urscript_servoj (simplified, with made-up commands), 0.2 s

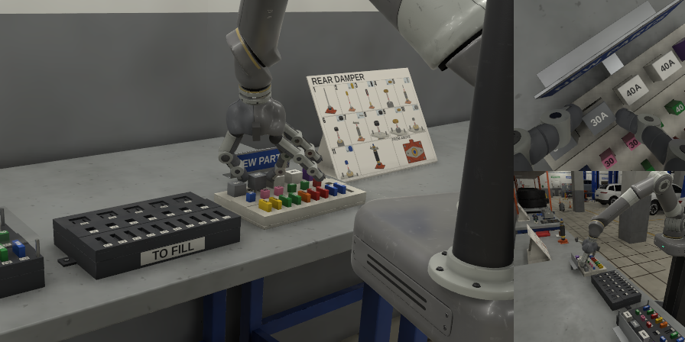R joints -41 45 -38 98 14 35 97, 700 79 923, 30 -18 -94, -34 -94 7, 34, tips 0 -30 176, 30 122 159, 0 27 178, -30 122 159. Torso joints 779. Camera -499 547 1317, 89 -35 -29, -35 -94 4
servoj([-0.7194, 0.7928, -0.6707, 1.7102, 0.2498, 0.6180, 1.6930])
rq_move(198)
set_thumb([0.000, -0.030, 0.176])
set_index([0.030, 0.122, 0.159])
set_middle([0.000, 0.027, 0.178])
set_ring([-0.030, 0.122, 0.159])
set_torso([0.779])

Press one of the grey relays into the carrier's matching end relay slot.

servoj([-0.7564, 0.7516, -0.7091, 1.7072, 0.2097, 0.6789, 1.6954])
rq_move(223)
set_thumb([0.000, -0.023, 0.174])
set_index([0.030, 0.114, 0.165])
set_middle([0.000, 0.018, 0.176])
set_ring([-0.030, 0.114, 0.165])
